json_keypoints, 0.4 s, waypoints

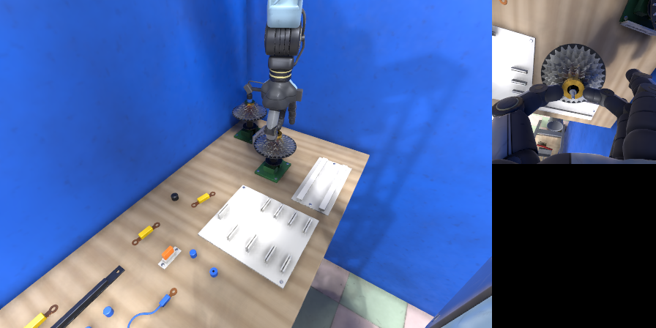R 697 -139 152, 0 -1 -100, 61 -79 0, 30, tips 0 -29 158, 30 96 176, 0 24 160, -30 95 176. Camera 184 282 597, 64 -39 -66, -53 -85 -1
{"arm": {"points": [697.1, -138.7, 271.9, 681.4, -119.6, 151.8, 712.0, -159.3, 152.0], "thumb": [0.0, -29.1, 158.4], "index": [30.3, 95.7, 175.6], "middle": [0.0, 24.4, 160.1], "ring": [-30.3, 95.2, 176.4]}}

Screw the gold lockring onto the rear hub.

{"arm": {"points": [694.7, -140.8, 270.7, 697.9, -124.2, 150.6, 689.7, -158.5, 150.8], "thumb": [0.0, -19.5, 153.5], "index": [30.3, 95.3, 175.8], "middle": [0.0, 9.0, 153.2], "ring": [-30.3, 95.1, 176.5]}}
